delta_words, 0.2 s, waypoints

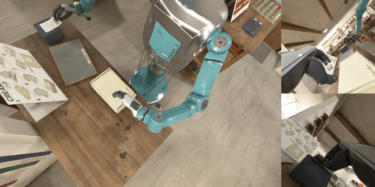R -412 733 739, -65 44 -62, -31 -90 -31, 0, tips 15 42 123, 21 53 125, 4 53 125. L 7 668 212, -51 79 35, 65 62 -44, 46, tips 15 -16 124, 21 -77 126, 5 -77 125. Base. Camera 822, 15 93 34, 99 -16 0

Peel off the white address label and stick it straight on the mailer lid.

R left 1 up 30 near 1 open 1t501512495i499492497m500493497 L right 1 up 1 close 1t500500500i500500501m500500500 B500500500
